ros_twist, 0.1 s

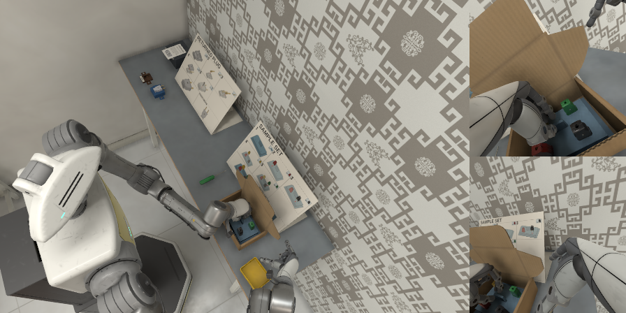R 561 -289 173, -1 71 -71, 100 1 0, 73, tips 9 -10 133, 16 110 135, 7 47 80, -11 43 71. L 538 -93 77, 8 -2 -100, -100 -5 -8, 10, tips 16 -34 134, 25 -59 136, 7 -61 135, -11 -47 61. Base. Camera 215 -379 1386, 30 37 -88, 87 -49 8

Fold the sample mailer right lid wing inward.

right_twist: {linear: {x: 0.000, y: 0.000, z: 0.000}, angular: {x: 0.00, y: 0.00, z: 0.00}}
right_gripper: {position: 0.072}
right_thumb: {thumb_x: 0.000, thumb_y: 0.000, thumb_z: 0.000}
right_index: {index_x: 0.000, index_y: 0.000, index_z: 0.000}
right_middle: {middle_x: 0.000, middle_y: 0.000, middle_z: 0.000}
right_ring: {ring_x: 0.000, ring_y: 0.000, ring_z: 0.000}
left_twist: {linear: {x: -0.071, y: 0.045, z: 0.058}, angular: {x: -0.51, y: -0.29, z: -0.13}}
left_gripper: {position: 0.025}
left_thumb: {thumb_x: 0.000, thumb_y: 0.000, thumb_z: 0.000}
left_index: {index_x: 0.000, index_y: 0.000, index_z: 0.000}
left_middle: {middle_x: 0.000, middle_y: 0.000, middle_z: 0.000}
left_ring: {ring_x: 0.000, ring_y: 0.003, ring_z: 0.016}
cmd_vel: {linear: {x: 0.000, y: 0.000}, angular: {z: 0.00}}
